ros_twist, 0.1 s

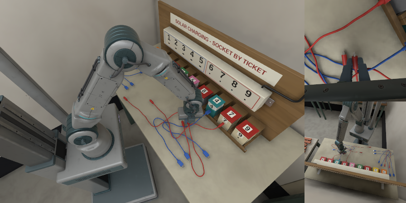R 526 1 37, 2 9 -100, 98 -21 0, 11. Base. Camera 314 -368 784, 7 60 -80, 96 -25 -10

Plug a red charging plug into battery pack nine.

twist: {linear: {x: 0.000, y: 0.000, z: 0.000}, angular: {x: 0.00, y: 0.00, z: 0.00}}
gripper: {position: 0.000}
cmd_vel: {linear: {x: 0.000, y: 0.000}, angular: {z: 0.00}}
